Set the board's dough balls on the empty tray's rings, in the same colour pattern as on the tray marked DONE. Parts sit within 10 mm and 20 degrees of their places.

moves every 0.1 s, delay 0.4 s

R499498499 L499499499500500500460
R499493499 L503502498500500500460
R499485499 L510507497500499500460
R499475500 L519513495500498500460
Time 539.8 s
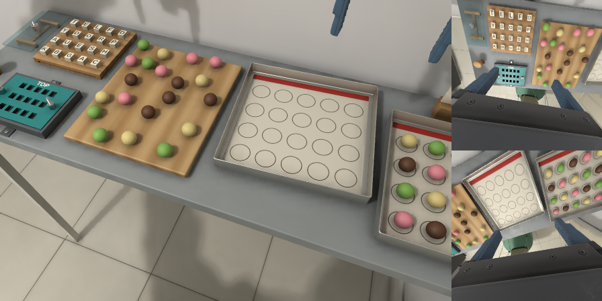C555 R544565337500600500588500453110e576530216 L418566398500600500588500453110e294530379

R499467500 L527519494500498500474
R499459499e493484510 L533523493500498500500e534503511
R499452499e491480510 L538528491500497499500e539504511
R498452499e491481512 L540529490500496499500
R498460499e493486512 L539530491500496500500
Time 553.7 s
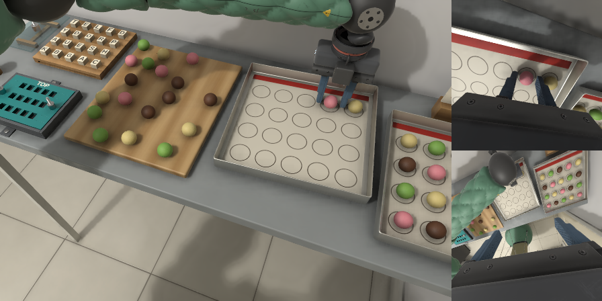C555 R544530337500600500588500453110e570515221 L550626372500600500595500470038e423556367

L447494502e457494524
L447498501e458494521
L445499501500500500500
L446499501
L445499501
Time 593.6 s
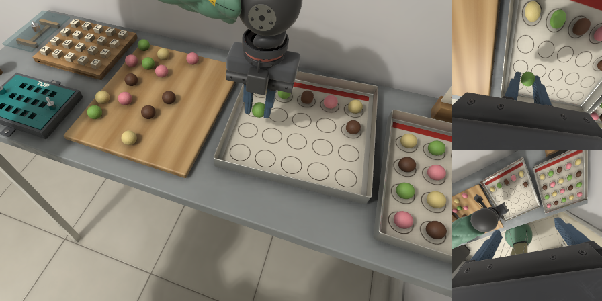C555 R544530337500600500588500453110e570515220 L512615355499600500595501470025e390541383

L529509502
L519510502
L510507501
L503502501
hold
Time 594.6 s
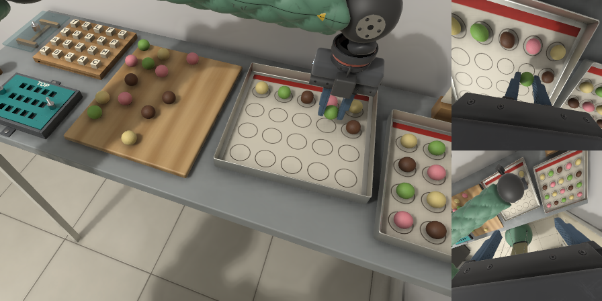C555 R544530337500600500588500453110e570515221 L545621358500600500595500470025e419550368

L498518499
L499507499500500500512
L499501499
hold
hold
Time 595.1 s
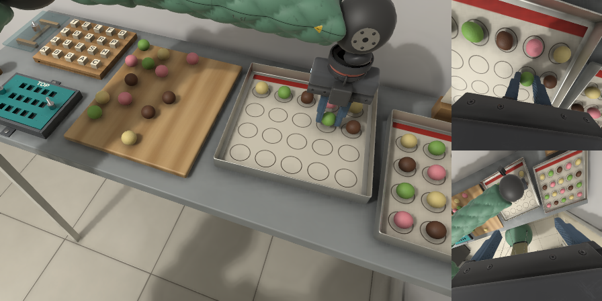C555 R544530337500600500588500453110e570515221 L545627358500600500595500470025e420552369

L498496500
L498489500
L497481500
L489474499
L478471497
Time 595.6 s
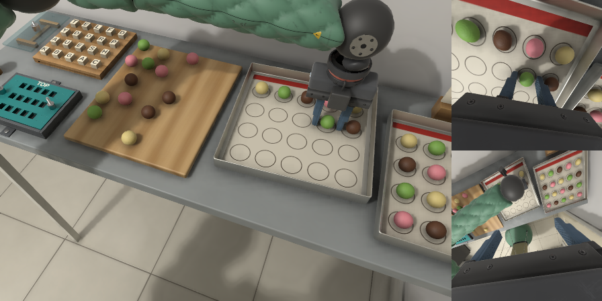C555 R544530337500600500588500453110e570515220 L545628358500600500595500470037e420554369

L464478497
L453488496e466490519
L447494496
L446497496
L446500495
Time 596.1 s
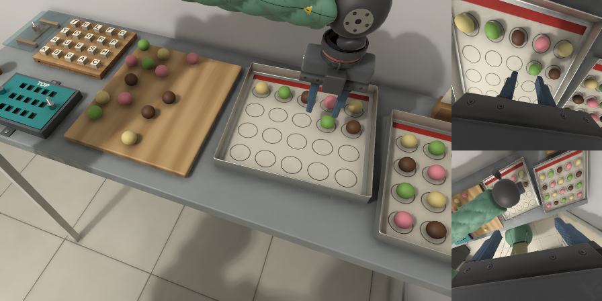C555 R544530337500600500588500453110e570515221 L539617357500600500595500470037e415548371

L445499495
L445499495e459498515
L446499495e459498513
L446499495e459500512
L446499496e457501511
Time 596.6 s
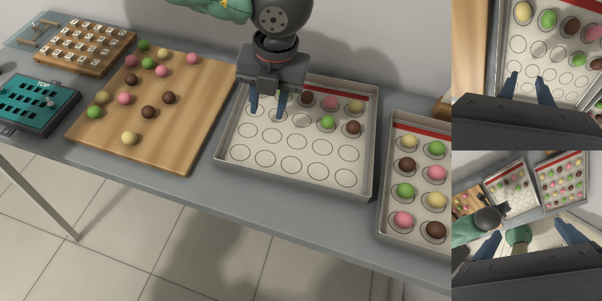C555 R544530337500600500588500453110e570515220 L510615354500600501595500470037e391541382

L446499496e458501509
L445499495e456502508
L446499495e457503506
L448501496e456504505
L453503496e462506503
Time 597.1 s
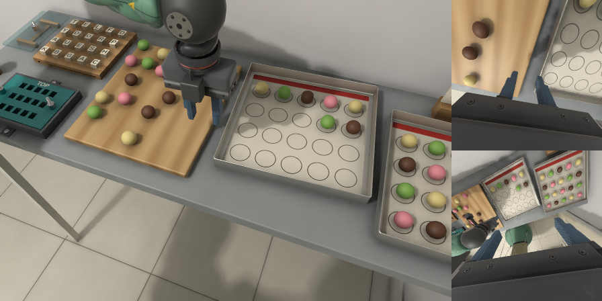C555 R544530337500600500588500453110e570515220 L481615351500600501595500470037e365538389

L462505496e470507502
L472506497e478508502
L481506498e486508502
L490504499e494507502
Le501504501
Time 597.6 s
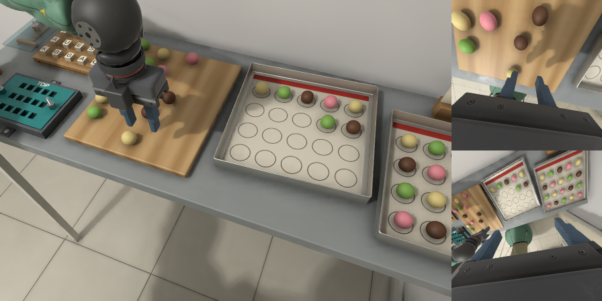C555 R544530337500600500588500453110e570516220 L454616348500600500595500470037e340537391

hold
hold
L498508500
L498517500
L499517500
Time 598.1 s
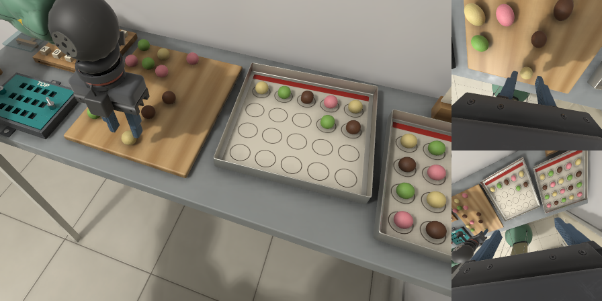C555 R544530337500600500588500453110e570516220 L447619348500600500595500470037e332539391

L499510500
L499503499
L499500499
hold
L499499500500500499488
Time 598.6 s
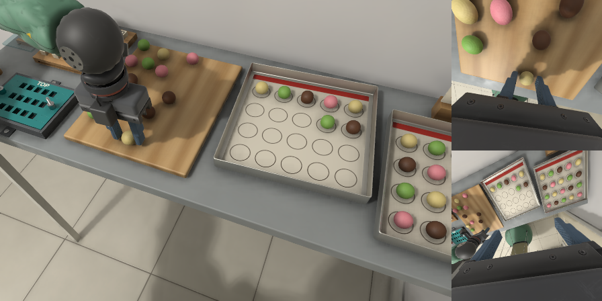C555 R544530337500600500588500453110e570516220 L447625348500600500595500470037e333543392

hold
L498498500500500500500
hold
L499497499
L499490499
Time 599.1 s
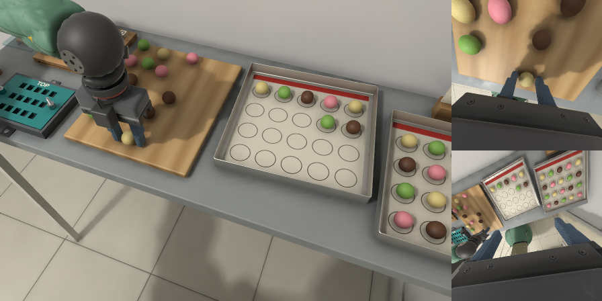C555 R544530337500600500588500453110e570516220 L447626348500600500595500470032e332543392

L501482500e503492498
L512478502e512489498
L524478503
L538484504
L547492506
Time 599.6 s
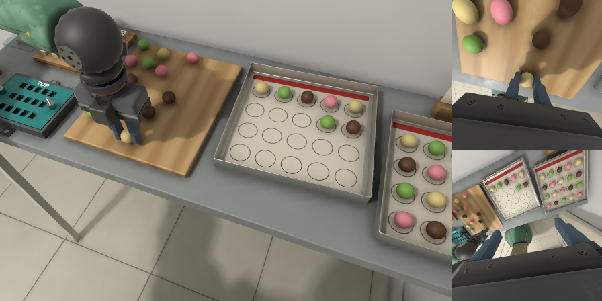C555 R544530337500600500588500453110e570516220 L447624348500600500595500470025e332543392

L550496507e549503497
L551498507e550503495
L550499507e550506494
L551499507
L551499507
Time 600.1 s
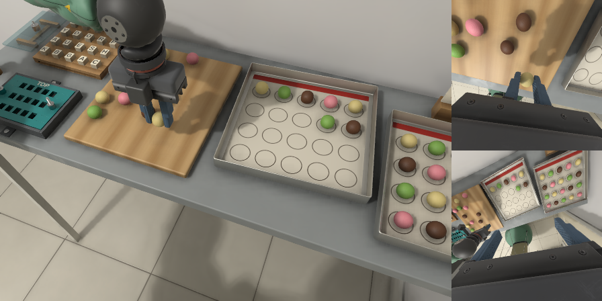C555 R544530337500600500588500453110e570516220 L467615351500600500595500470025e346538391

L550499506
L550498506
L550499507e548510485
L551500507e550509482
L549501507
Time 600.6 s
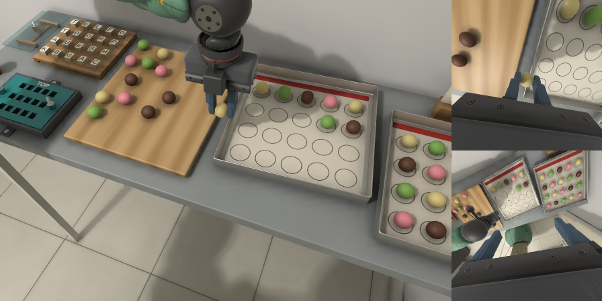C555 R544530337500600500588500453110e570515220 L495615356499600500595501470025e372539388

L543504506
L535508505
L524510504
L515509503
L507505501
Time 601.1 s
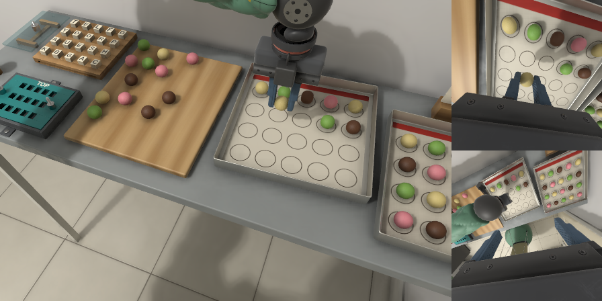C555 R544530337500600500588500453110e570515220 L523616360499600500595501470025e397543380

hold
hold
hold
L499510500
L499521500
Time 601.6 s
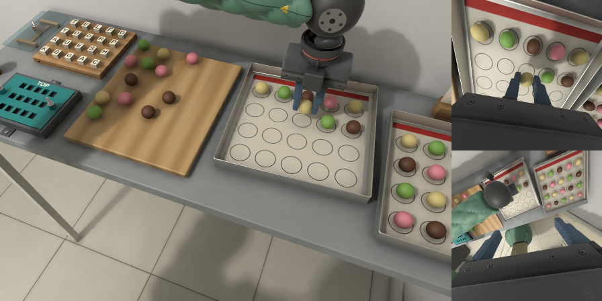C555 R544530337500600500588500453110e570515221 L534621362500600500595500470025e408548375

L498518499
L498506500500500500512
L498501500
hold
hold
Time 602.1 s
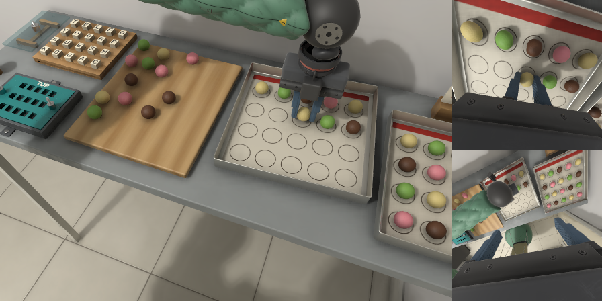C555 R544530337500600500588500453110e570515220 L534627362500600500595500470025e409551376

L499497499
L499490499
L498482501
L491474506
L483470512
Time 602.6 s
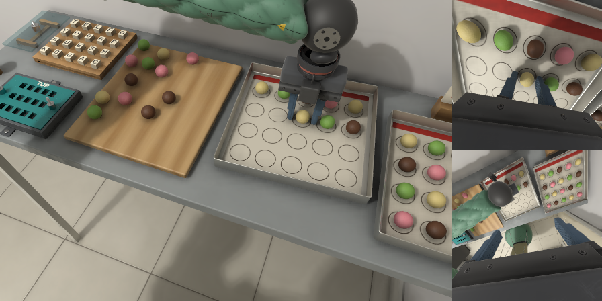C555 R544530337500600500588500453110e570515220 L533628362500600500595500470037e409552376

L472476521
L463487528e469496515
L458494533e464500517
L458497533e465503516
L458499532e464506515
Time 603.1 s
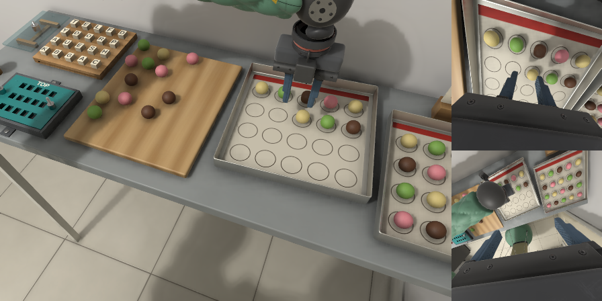C555 R544530337500600500588500453110e570515221 L529617366500600500595500470037e404547377

L458498531e465505513
L459498531e466504511
L458498533
L459499531
L459501531
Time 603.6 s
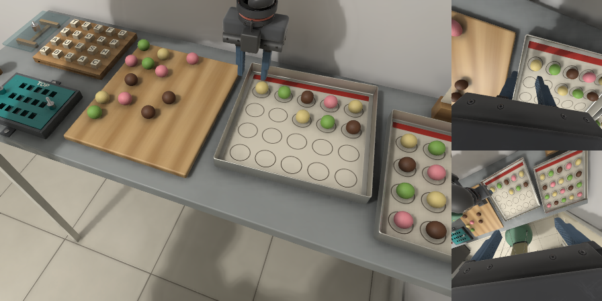C555 R544530337500600500588500453110e570515220 L506615383500600500595500470037e382544386

L463503528
L470505523
L479505515e488507503
L485505510e494506502
L493503505e501506501
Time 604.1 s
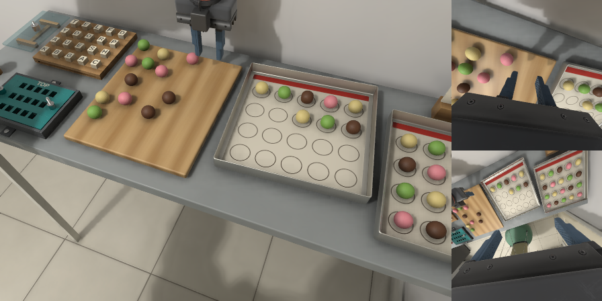C555 R544530337500600500588500453110e570516220 L483616400500600500595500470037e359545391

Le504505500
hold
L498498499
L498499499
L499508499
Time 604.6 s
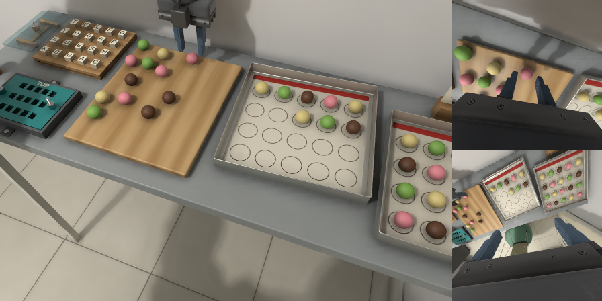C555 R544530337500600500588500453110e570515220 L475619406500600500595500470037e350547393

L499516499
L499516499
L499510500
hold
hold
